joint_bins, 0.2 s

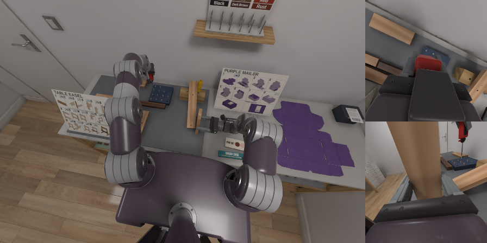R joints 9 85 43 36 -98 -92 -164, 430 -22 120, 1 100 0, 100 -1 0, 70. L joints 15 66 12 49 0 21 0, 704 361 223, 51 14 -85, 25 -97 0, 46. Torso joints 861. Base. Head 10 62. Camera 8 12 918, 46 8 -88, 17 -99 0

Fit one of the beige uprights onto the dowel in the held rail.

128 128 128 128 128 128 128 162 128 130 128 127 128 127 128 98 128 128 128 128 128 128
